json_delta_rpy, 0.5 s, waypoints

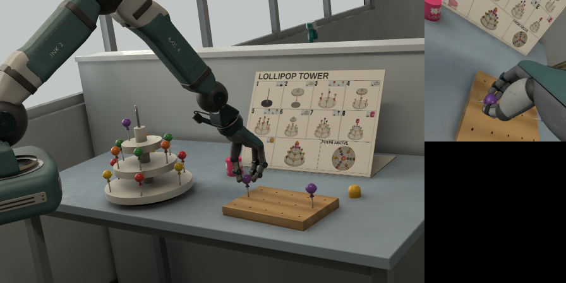R 616 97 81, -17 -3 -98, 97 14 -18, 19, tips 15 28 124, 21 62 125, 4 62 125. Base. Camera 30 -1349 598, 32 91 -26, 92 -36 -13

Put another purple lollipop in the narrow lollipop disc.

{"arm": {"position": {"x": -1.3, "y": 2.9, "z": 27.1}, "rotation": {"roll": 0.2, "pitch": -0.1, "yaw": 0.2}, "grip": 0.03, "thumb": {"thumb_x": -0.3, "thumb_y": 6.0, "thumb_z": -1.3}, "index": {"index_x": -0.5, "index_y": -4.1, "index_z": -0.7}, "middle": {"middle_x": 0.0, "middle_y": -0.7, "middle_z": -1.1}}, "base": {"forward": -0.1, "left": 0.0, "turn_left": 0.0}}
